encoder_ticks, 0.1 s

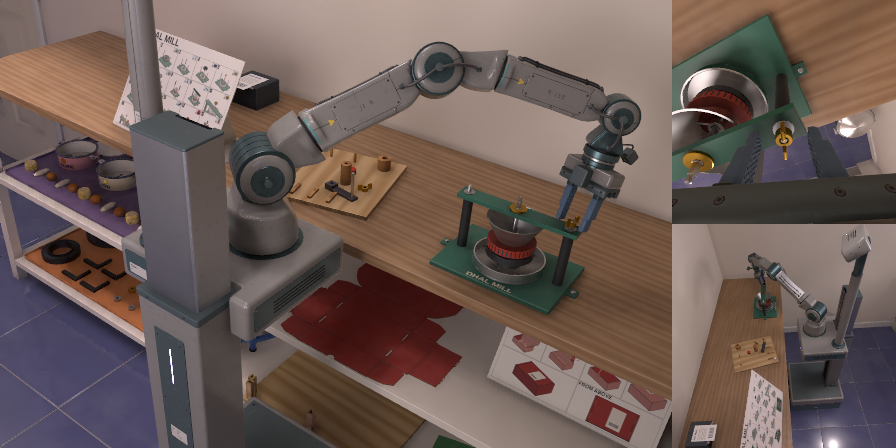R joints 37 57 -34 54 18 87 -43, 424 -506 172, -25 9 -96, -35 -94 0, 48. Torso joints 591. Base. Camera -876 -844 929, 69 49 -53, 60 -80 4
2471,2697,1665,2663,2251,3036,1561,48,591,0,0,2048

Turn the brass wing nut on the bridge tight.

2470,2694,1665,2667,2252,3032,1560,48,591,0,0,2048
